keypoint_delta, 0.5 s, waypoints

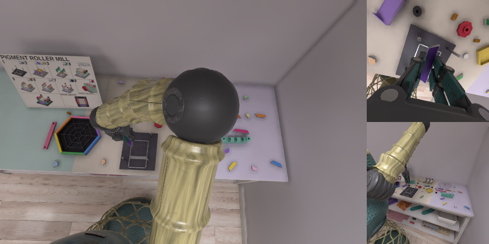R -210 852 246, 17 98 1, 98 -17 8, 18. Base. Camera 1000, 5 93 35, 100 -5 0

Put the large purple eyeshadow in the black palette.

R306520550528497512504496526 B500500500
